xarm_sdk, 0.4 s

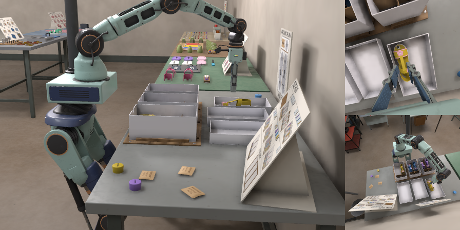R 626 278 118, -1 -1 -100, 0 100 -1, 28. Base. Camera 489 -1553 524, -8 95 -29, 100 8 0
arm.set_servo_cartesian([626.0, 277.6, 117.5, -179.6, -0.5, 179.7])
arm.set_gripper_position(176)
base.move(0.0, 0.0, 0.0)

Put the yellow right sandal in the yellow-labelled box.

arm.set_servo_cartesian([626.9, 278.6, 88.2, -180.1, -0.5, 179.3])
base.move(0.0, 0.1, 0.0)
